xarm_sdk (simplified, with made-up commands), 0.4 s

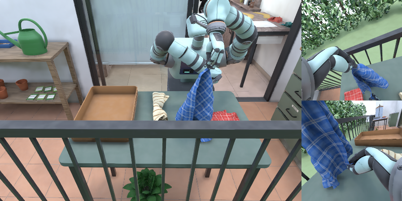R 583 -51 917, 83 6 -56, 7 -100 0, 0, tips 13 38 102, 17 47 105, 4 45 103. L 643 -56 1161, 10 -29 -95, -94 -34 0, 0, tips 11 -47 99, 17 -35 101, 3 -44 104. Base. Camera 1272 -225 1468, -81 -5 -59, -4 100 -2
right.set_servo_cartesian([582.6, -51.1, 917.1, 179.9, -55.8, 4.3])
right.set_gripper_position(0)
right.move_thumb(12.9, 38.3, 102.0)
right.move_index(17.2, 46.6, 104.7)
right.move_middle(3.7, 45.0, 102.7)
left.set_servo_cartesian([642.8, -55.9, 1161.2, 179.9, -17.8, -70.2])
left.set_gripper_position(0)
left.move_thumb(10.9, -46.6, 99.1)
left.move_index(17.0, -35.4, 101.0)
left.move_middle(2.9, -44.1, 104.2)
base.move(0.0, 0.0, 0.0)

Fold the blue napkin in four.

right.move_thumb(16.7, 62.1, 88.2)
right.move_index(15.9, 26.4, 94.8)
right.move_middle(3.7, 38.4, 100.3)
left.set_servo_cartesian([642.7, -56.0, 1161.4, 179.9, -17.8, -70.2])
left.move_thumb(16.6, -61.9, 89.5)
left.move_index(16.4, -27.0, 95.2)
left.move_middle(3.9, -36.5, 99.6)
base.move(0.2, 0.2, 0.0)
